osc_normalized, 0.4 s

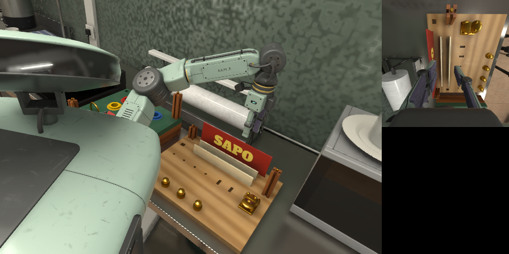R 544 -402 232, 0 0 -100, -88 47 0, 40. Base. Camera -147 -266 704, 80 7 -59, 16 -98 11

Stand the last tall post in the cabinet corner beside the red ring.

[-0.325, -0.467, -0.132, 0.000, 0.000, 0.000, 0.33, 0.000, 0.000, 0.000]
